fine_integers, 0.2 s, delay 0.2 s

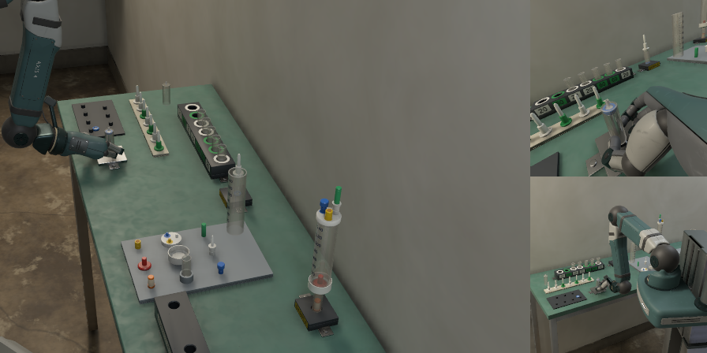R 292 -406 22, 77 -32 -56, -38 -92 0, 8, tips 18 30 106, 18 62 108, 6 44 67. Base. Camera -1209 -820 980, 83 2 -56, 6 -100 6
29178,-40553,2196,25726,-5139,13690,757,1774,3041,10639,1783,6229,10785,647,4367,6744,0,0,0

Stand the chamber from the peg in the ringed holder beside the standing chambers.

29211,-40589,5501,25728,-5137,13692,362,1753,3265,10474,1878,5823,10579,647,4416,6539,18,0,0
